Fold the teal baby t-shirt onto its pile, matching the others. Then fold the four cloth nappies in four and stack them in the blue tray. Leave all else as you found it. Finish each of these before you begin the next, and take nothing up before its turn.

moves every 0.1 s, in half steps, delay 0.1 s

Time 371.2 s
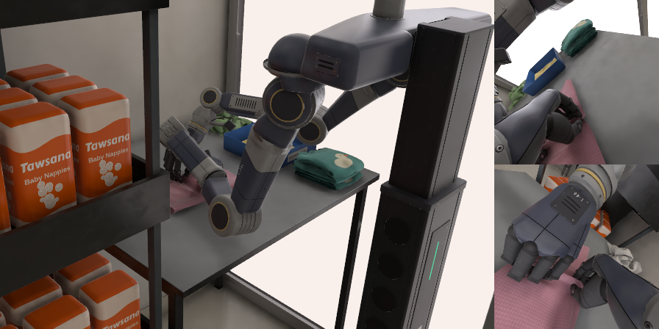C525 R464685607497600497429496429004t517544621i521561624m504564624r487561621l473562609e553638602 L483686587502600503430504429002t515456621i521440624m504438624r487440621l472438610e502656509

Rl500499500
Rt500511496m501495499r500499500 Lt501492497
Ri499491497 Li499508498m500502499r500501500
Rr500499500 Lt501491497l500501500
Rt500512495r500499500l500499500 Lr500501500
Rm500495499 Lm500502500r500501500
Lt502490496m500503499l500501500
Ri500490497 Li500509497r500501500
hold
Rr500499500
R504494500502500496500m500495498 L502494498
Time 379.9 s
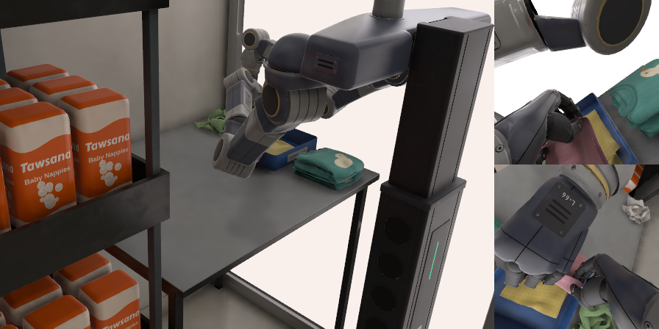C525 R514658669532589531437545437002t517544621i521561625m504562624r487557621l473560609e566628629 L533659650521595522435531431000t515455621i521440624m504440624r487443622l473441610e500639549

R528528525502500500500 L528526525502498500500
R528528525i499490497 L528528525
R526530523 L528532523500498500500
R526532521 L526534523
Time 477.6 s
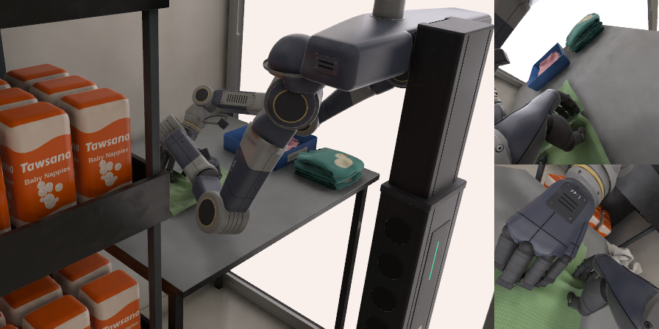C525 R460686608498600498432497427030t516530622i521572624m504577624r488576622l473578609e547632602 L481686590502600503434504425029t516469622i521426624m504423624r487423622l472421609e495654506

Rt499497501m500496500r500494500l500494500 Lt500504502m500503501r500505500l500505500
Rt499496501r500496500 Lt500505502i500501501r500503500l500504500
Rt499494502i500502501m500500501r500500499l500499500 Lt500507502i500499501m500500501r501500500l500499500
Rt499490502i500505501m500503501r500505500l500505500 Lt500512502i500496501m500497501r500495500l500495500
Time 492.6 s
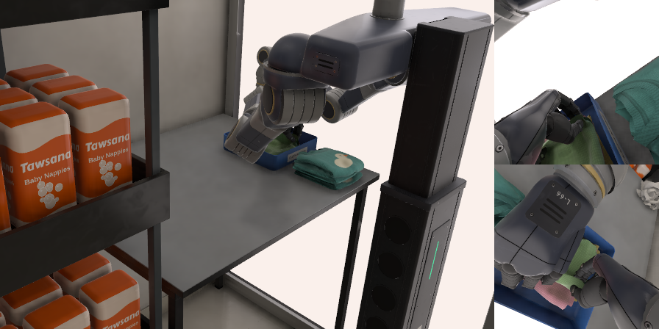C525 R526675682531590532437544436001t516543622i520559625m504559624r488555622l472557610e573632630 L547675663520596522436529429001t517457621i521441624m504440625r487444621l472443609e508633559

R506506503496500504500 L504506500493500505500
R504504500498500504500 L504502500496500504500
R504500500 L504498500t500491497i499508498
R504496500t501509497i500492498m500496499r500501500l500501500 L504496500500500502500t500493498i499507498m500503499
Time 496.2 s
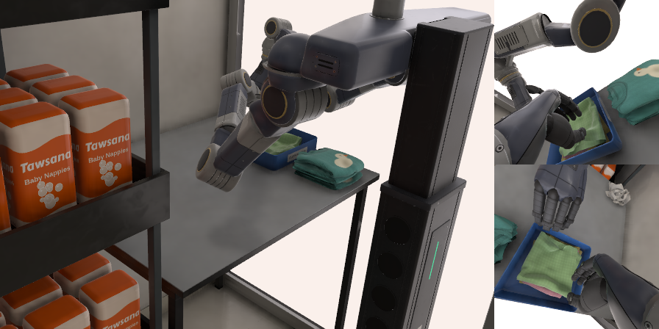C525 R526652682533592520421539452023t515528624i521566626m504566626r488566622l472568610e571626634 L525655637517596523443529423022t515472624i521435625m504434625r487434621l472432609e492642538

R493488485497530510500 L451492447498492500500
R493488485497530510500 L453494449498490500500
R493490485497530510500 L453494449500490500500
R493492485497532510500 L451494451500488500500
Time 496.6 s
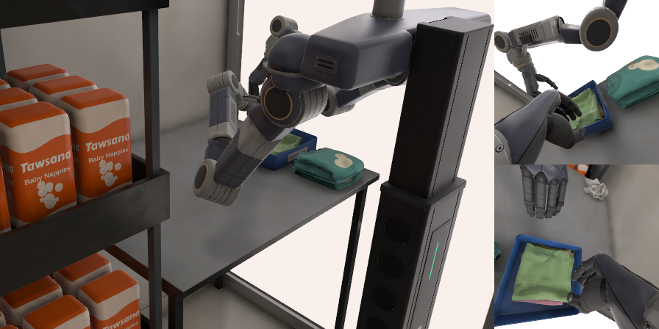C525 R525649679530595510410531470023t515528624i521566626m504566626r488566622l472568610e571629632 L515653626515596524448528419022t515472624i521435625m504434625r487434621l472432609e491647528

R493492485497532510500 L451494451500486500500
R495494485499532510500 L452494453498486500500
R497496486501532510500 L452496453498486500500
R497498486501532510500 L452496455500484502500
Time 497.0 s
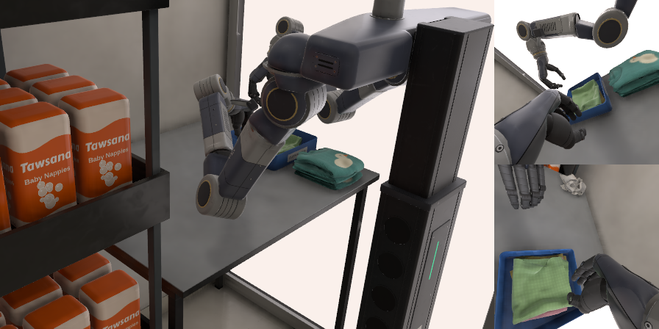C525 R523648676524597502403524493023t515528624i521566626m504566626r488566622l472568610e571633628 L504652616513596525457528414022t515472624i521435625m504434625r487434621l472432609e493651519

R497498486501532510500 L452496455500480502500
R498498484501534510500 L454496457500480500500e511510469
R497498486501534510500 L454498459500480500500
R497498486501534508500 L454498459498478500500
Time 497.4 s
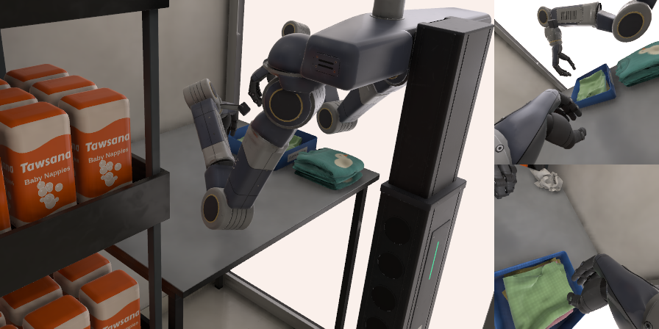C525 R522648672516599497403516518023t515528624i521566626m504566626r488566622l472568610e572639622 L493652606509596527470528409022t515472624i521435625m504434625r487434621l472432609e497654511

R497498486503534508500 L452496461498476500500
R500498484505534509500 L453498463500476500500
R500498484505534509500 L455498463500476500500
R499498488503528506500 L465498470500480500500
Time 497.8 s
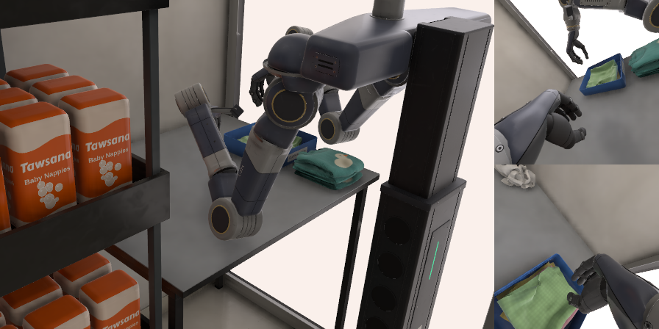C525 R521648670508600497410509543023t515528624i521566626m504566626r488566622l472568610e573644616 L483651598504596528487528405022t515472624i521435625m504434625r487434621l472432609e502657507

R499498490502520504500 L472498479500484500500
R501500492504518504500 L475500484500486502500
R501500492504516504500 L479500486498488502500
R501498492502514502500 L489498491498492500500
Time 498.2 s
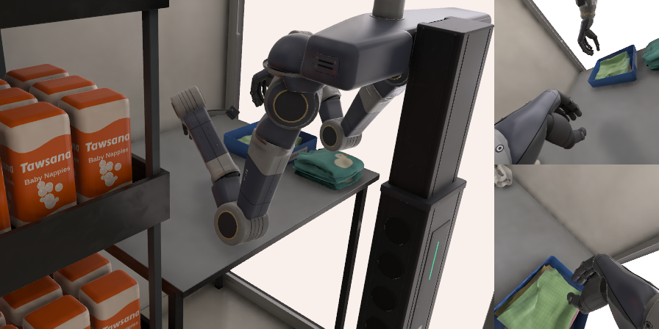C525 R521648668504600498418504558023t515528624i521566626m504566626r488566622l472568610e574647611 L476651594500596528498528404022t515472624i521435625m504434625r487434621l472432609e505658505

R503498492502514502500 L496498496
R501498494502512502500
R501500494502512502500
R501500494504512502500
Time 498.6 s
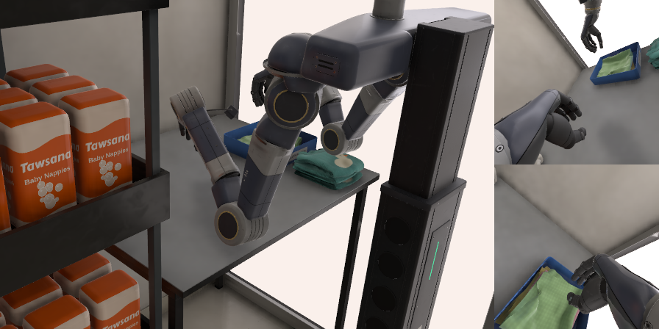C525 R521648667502600499425502566023t515528624i521566626m504566626r488566622l472568610e575649609 L475651593500596527501527404022t515472624i521435625m504434625r487434621l472432609e505658504

R503498494504510502500
R503498494502506502500
hold
hold
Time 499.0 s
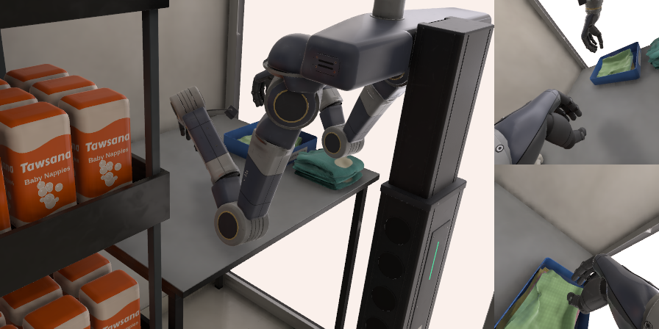C525 R521648666500600501429500570023t515528624i521566626m504566626r488566622l472568610e575650606 L475651593500596527501527404022t515472624i521435625m504434625r487434621l472432609e505658504

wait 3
R502500500
L502500500
hold
hold
L502498498
R498498496 L498498496t500501500i500499500m500499500r500499500l500499500
R486498481502494502500 L479498488500492500500
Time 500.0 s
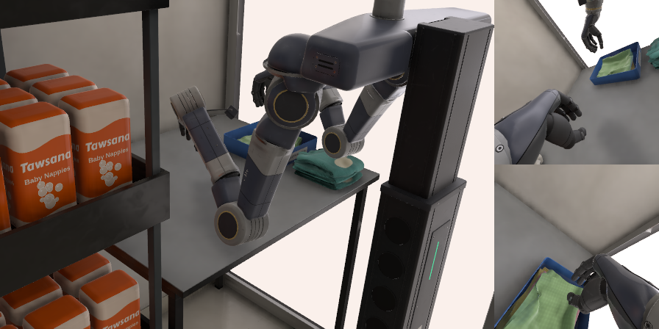C525 R521648666500600500429500570023t515528624i521566626m504566626r488566622l472568610e575650606 L475651593500596527501527404022t515472624i521435625m504434625r487434621l472432609e505658504

R471496463505486507500 L460500480500484500500t500502500i500498500m500498500r500498500l500498500
R464496456507482509500 L450502475500480500500t500502500i500498500
R464494456507482509500 L448502477500480500500t500503500i500498500m500498500r500498500l500498500
R466496456507482509500 L450502479500478500500t500502500l500498500
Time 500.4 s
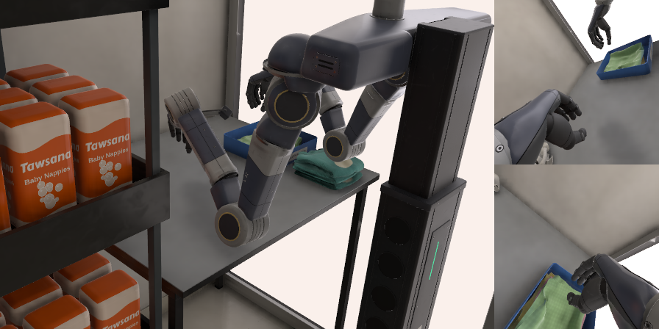C525 R515648660496600504423495564023t515528624i521566626m504566626r488566622l472568610e576652604 L467652590497596527510527404026t515473624i521433625m504432625r487432621l472430609e506658504

R466498458507482511500 L452502479500478502500t500502500i500498500m500498500r500498500l500498500
R464498458505482509500 L452504481500478500500l500498500
R466496458505482509500 L450504481498478500500t500502500i500498500m500498500r500498500l500498500
R464498456505482511500 L449504483498478500500
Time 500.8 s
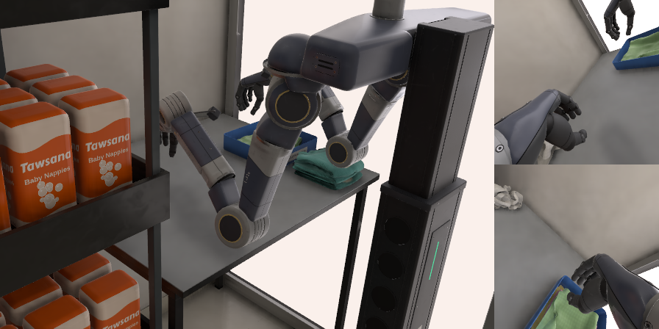C525 R507647651489599507416487552023t515528624i521566626m504566626r488566622l472568610e577654600 L456652585493596526526527407030t515476624i521431625m504430625r487430621l472428609e505658503

R466500456505482511500 L451504483500478500500t500502500i500498500m500498500r500498500l500498500
R466500458505482509500 L451506485500478502500
R466500458503482508500 L453506487498478502500t500502500i500498500m500498500r501498500l500498500
R466500458503480510500 L453506489498478500500
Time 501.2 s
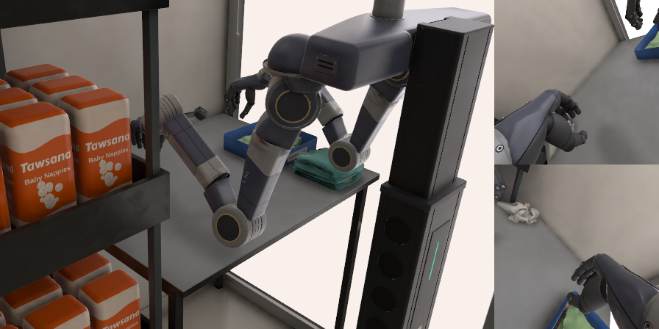C525 R499647642481598509411479540023t515528624i521566626m504566626r488566622l472568610e579655596 L444654581489596524541526413034t515477624i521429625m504428626r487428621l472426609e504657503

R466500460503480510500 L453508489498478500500t500503500i500498500m500498500r500498500l500498500
R466500460503482510500 L453510489498476500500
R466500458503482510500 L453510491498476500500t500503500i500498500m500498500r500498500l500498500
R466500458501482508500 L452510493500476500500
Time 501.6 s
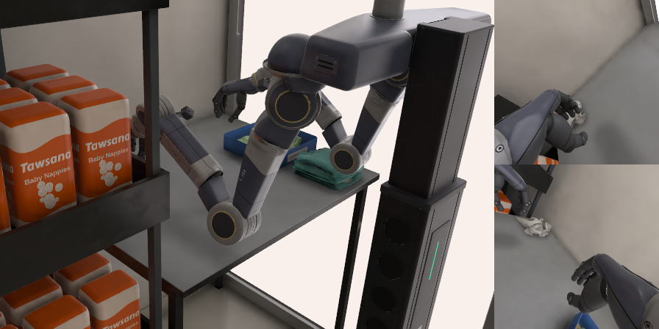C525 R490647633473596508408471526023t515528624i521566626m504566626r488566622l472568610e579656595 L433656579486597520556524421039t515480624i521427625m504426626r487426621l472424609e501656504

R466498458501482508500 L452512493500476500500i500498500m500498500r500498500l500498500e480492502
R466498460501480510500 L452512493498476500500
R469500463501482510500 L454512494498476500500
R482498476501490506500 L474506497500484500500
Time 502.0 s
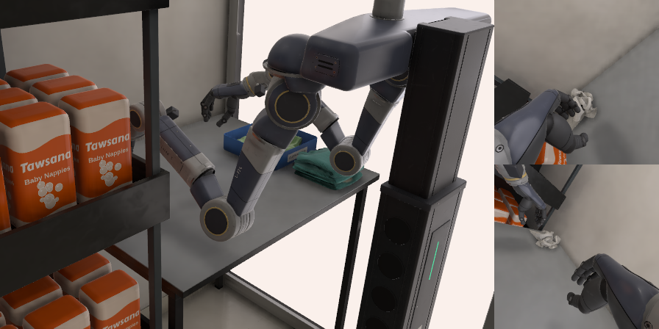C525 R482647624466594505407465512023t515528624i521566626m504566626r488566622l472568610e579656594 L422659577484597516569523432042t514482624i521425625m504424626r487424621l472422610e497655505

L494502499
hold
hold
R502500500
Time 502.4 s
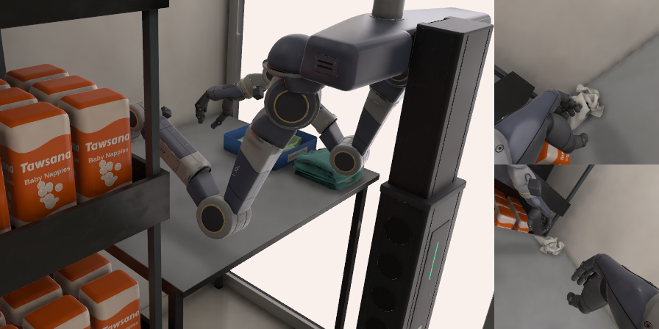C525 R480647620463593504407463508023t515528624i521566626m504566626r488566622l472568610e579656594 L418660577483597515574523437043t514482624i521424625m504424626r487424621l472422610e496654506

L502500502
L497510512498494498500
L492522521495488493500
L489528527495484493500
L489528527495484493500
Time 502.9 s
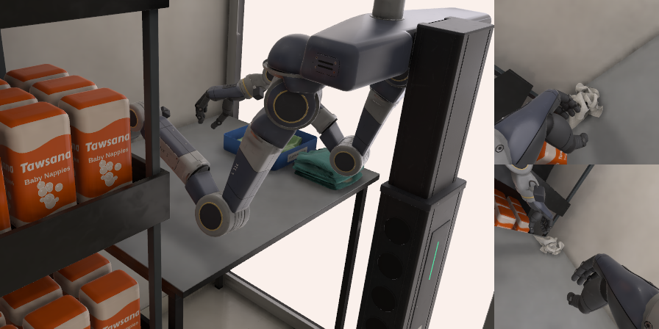C525 R480647620463593504407463508023t515528624i521566626m504566626r488566622l472568610e579656593 L417663579485598513577520440043t514482624i521424625m504424626r487424621l472422610e494653508

L489528527497484494500
L489528525497484494500
L489528525494484495500
L490526523494484495500
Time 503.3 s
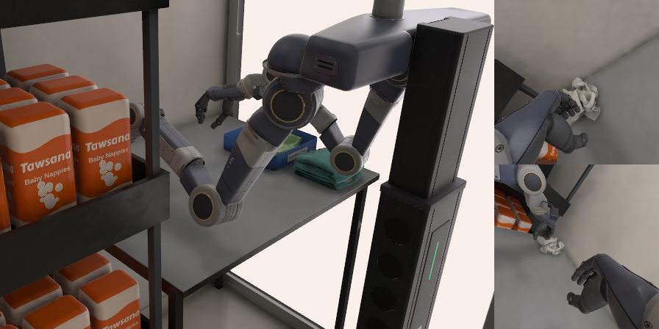C525 R480647621463593504407463508023t515528624i521566626m504566626r488566622l472568610e579656593 L414669585489599508585514449043t514482624i521424625m504424626r487424621l472422610e491651512

L494514516
hold
hold
hold
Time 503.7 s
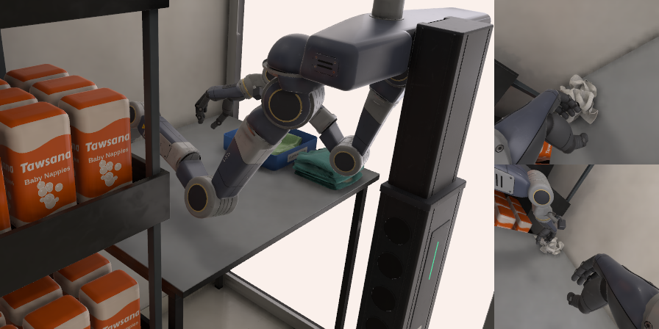C525 R480647621463593504407463508023t515528624i521566626m504566626r488566622l472568610e579656593 L413673588491599505589510455043t514482624i521424625m504424626r487424621l472422610e488649516

L500508502502494500500i500501500m500501500r500501500l500501500
L499516506502490500500t501499500r500502500
L499520506500488502500t501494499i500503499m500502499
L499520506500488502500t500498500i500502500m500502500r500502500l501502500
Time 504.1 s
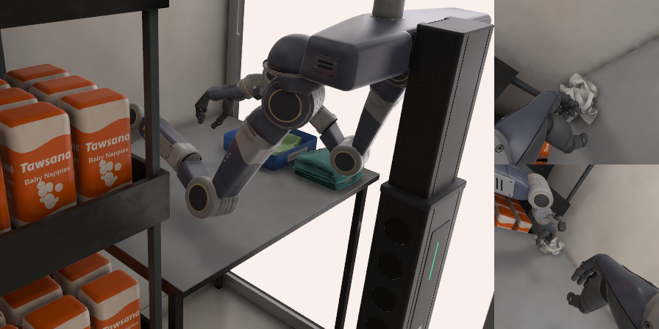C525 R480647621463593504407463508023t515528624i521566626m504566626r488566622l472568610e579656593 L412675589490599505590511459042t515482624i521425625m504425626r487424621l472422610e489649516

L499520506500488502500t500495500i500503500m500502500r500506500l501506500
L498518504502488502500t500502500i500499500m500499500r500502500l500502500
L498516504t500501500i499500500m500501500r500499500
L498518502500498500500i500499500l500498500
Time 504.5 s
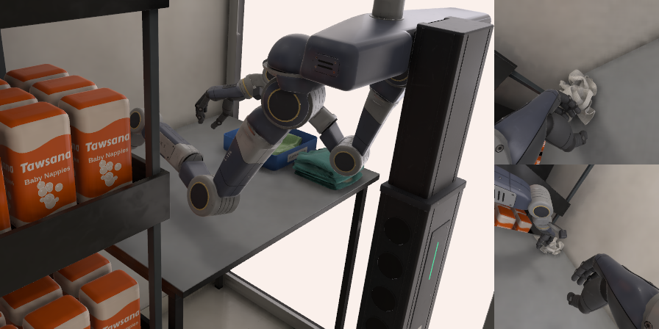C525 R480647621463593504407463508023t515528624i521566626m504566626r488566622l472568610e579656593 L412680590489599504594512467035t515477624i521427625m504426625r487429621l473427610e490649518

L498518500m500501500
L498516500
L498512500
L496508502
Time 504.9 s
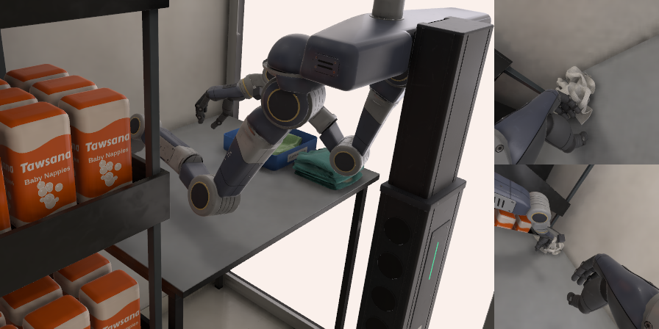C525 R480647621463593504407463508023t515528624i521566626m504566626r488566622l472568610e579656593 L411684591489599504594512468037t515479624i521427625m504427625r487426621l473425610e490649518

L496506502
L496510502
hold
Lt501496500i500502500m500502500r500502500l500502500
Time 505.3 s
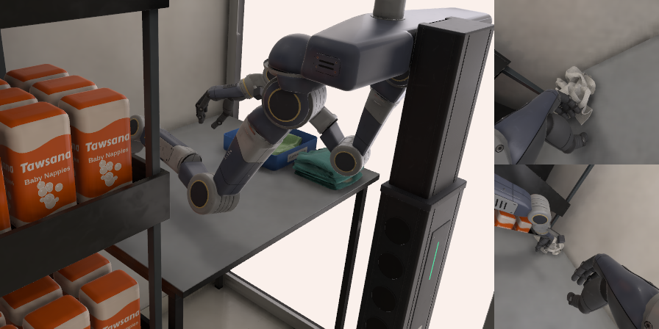C525 R480647620463593504408463508023t515528624i521566626m504566626r488566622l472568610e579656593 L410685591489599505594512468039t515481624i521427625m504427625r487426621l473425610e489649519

L498512498t501495500m500501500r500506500l500505500
L498512500t501489498i500505499m500503499
L496512500t502482497i500507499m500504499r500504500l500504500
L496510500r500502500
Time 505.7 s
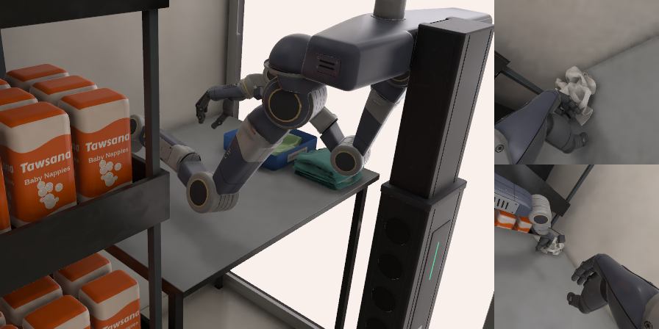C525 R480647621463593504408463508023t515528624i521566626m504566626r488566622l472568610e579656593 L409685591489599505594512468036t515480624i521429625m504429625r487431621l473429610e488648520

L496508500t501487498i500506499m500504500r500502500l500503500
L498504500t501490498i500507499m500505500r500504500l500504500
L500502500i500507499m500505499r500505500l500504500
L500502500t500494498i499506499m500505499r500505500l500505500
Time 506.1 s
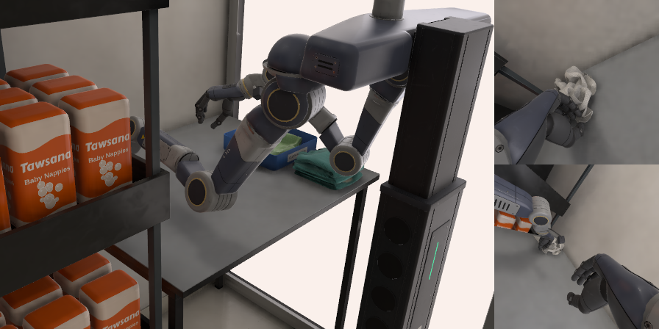C525 R480647621463593504408463508023t515528624i521566626m504566626r488566622l472568610e579656594 L408686592489599505594512468010t517461621i521437624m504434624r487434621l472432610e488648520

L498502500498500498500t500495499i499505499m500505499r500505500l500504500
L498502500i500504499m500504500l500504500
L498502500t500496499i500504499m500503500r500503500
L498502500t500495499i500505500m500503500r500503500l500503500
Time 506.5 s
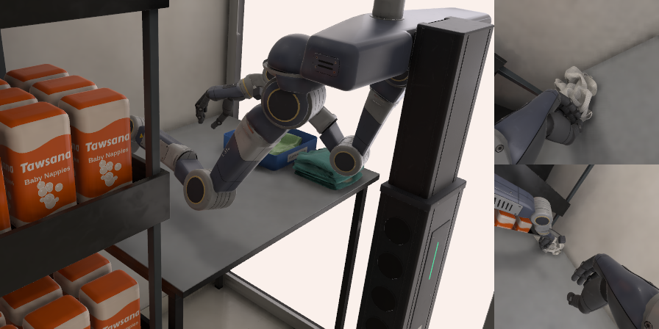C525 R480647621463593504408463508023t515528624i521566626m504566626r488566622l472568610e579656593 L407686592489599504594511468000t517456620i520443623m504440623r487440622l472438610e487647521

L498502500
L498504500t500494498i500505499m500503500r500502500l500503500
L498504500t501492497i500506498m500503500r500503500l500503500
L498504500
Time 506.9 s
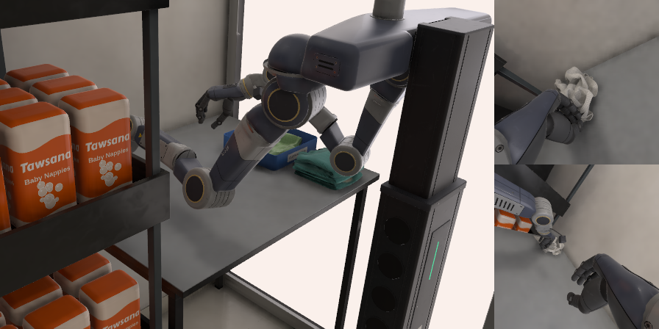C525 R480647621463593504408463508023t515528624i521566626m504566626r488566622l472568610e579656593 L406686592489599504594512468000t516456621i521444624m504443623r487443622l472441610e487647521

L498504502t501492497i500507498l500502500
L498504500m500502500r500502500
Lt501492497l500502500
Li499508498r500502500
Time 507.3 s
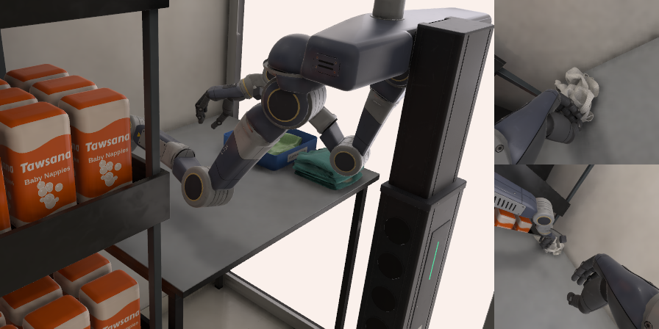C525 R480647621463593504408463508023t515528624i521566626m504566626r488566622l472568610e579656593 L405686593489599504594512468000t516455620i521444624m504446623r487446622l472444610e486646521

L502506498498500498500t501491497m500502500
Ll501501500
L502506498i499508497m500502499r500501500l501501500
Lt502490496i499509497m500502499r500502500l500502500
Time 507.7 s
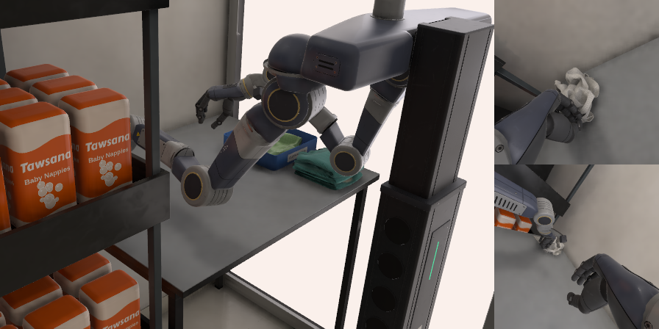C525 R480647621463593504408463508023t515528624i521566626m504566626r488566622l472568610e579656593 L405685593490599504594511468000t515455621i521445624m504448624r487448622l472446610e485646522

hold
Lt502490496
hold
R504498500 L508502497500500500500m500502499
R510498505 L523486494502504504500
R517500510 L537470494503508508500l500501500
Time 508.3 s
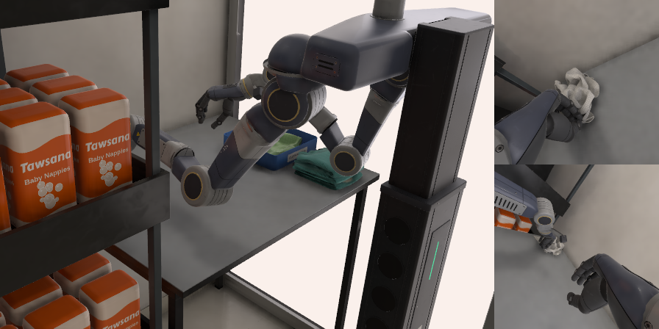C525 R480647621463593504408463508023t515528624i521566626m504566626r488566622l472568610e579656593 L405685593490599504594511468000t515454621i521446625m504448624r487449622l472447610e486646522

R521498510500502500500 L541460496503510510500r500501500
R523498508 L541458496503510508500
R521498510500502500500 L541460496503510508500
R519500510 L540462498503510508500
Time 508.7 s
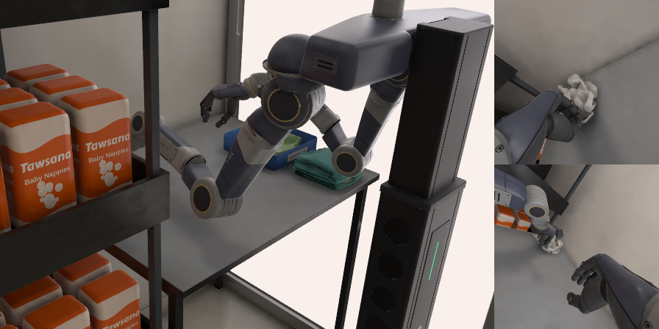C525 R483647623463593504408463509023t515528624i521566626m504566626r488566622l472568610e581657593 L413678592483598507591518462000t515454621i521446625m504448624r487450622l472448610e492651517

R519500510500502500500 L542462498505512509500
R521500510 L542462498505510509500
R521498510500502500500 L540462498505510509500e518508482
R521498510 L540460500505510509500
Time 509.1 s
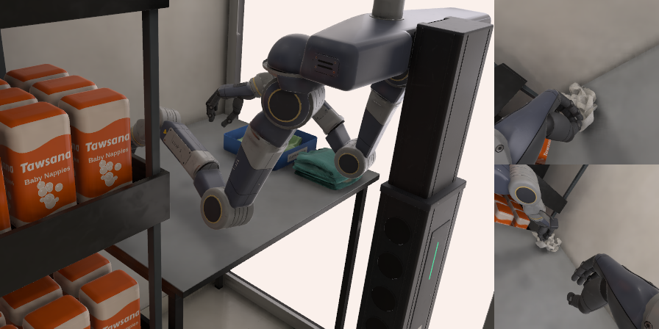C525 R487647625463593504408463510023t515528624i521566626m504566626r488566622l472568610e583657592 L421670592478597512586525456000t515454621i521446625m504448624r487450622l472448610e498654513

R521500510500502500500 L538460502505510509500
R519500510 L536460502503510508500
R519498510 L534456503503510508500
R519498510500502500500 L532456503505508507500
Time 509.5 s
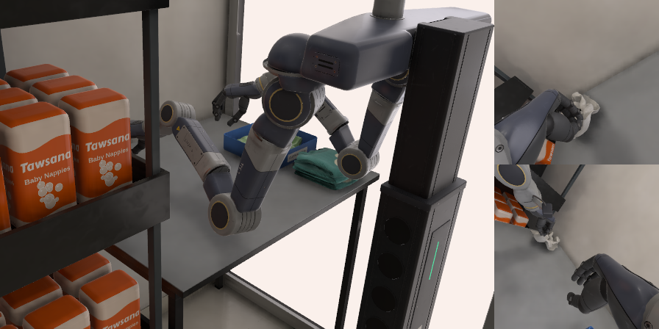C525 R492647628463593505408463511023t515528624i521566626m504566626r488566622l472568610e585658592 L429661592472594517580533450000t515454621i521446625m504448624r487450622l472448610e502656510

R521500510 L530454503505508507500
R521500508500502500500 L530452503505508507500
R519498508 L530452505505508507500
R519498510500502500500 L528452505505510507500
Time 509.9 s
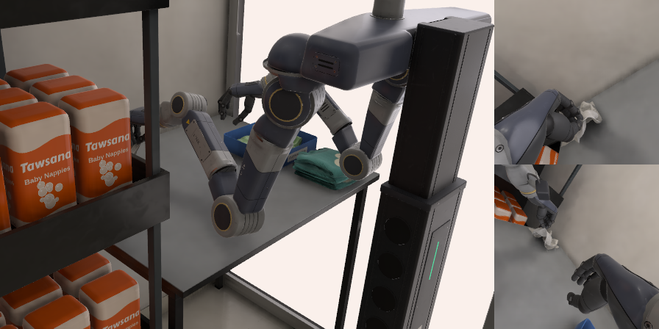C525 R496647630463593505408463512023t515528624i521566626m504566626r488566622l472568610e586658591 L436651594468592523575539447000t515454621i521446625m504448624r487450622l472448610e503657510

R519500510 L526448505505510507500
R519500510 L524446504503508506500
R521498510500502500500 L523446506504506504500
R519498508 L522454506506506505500
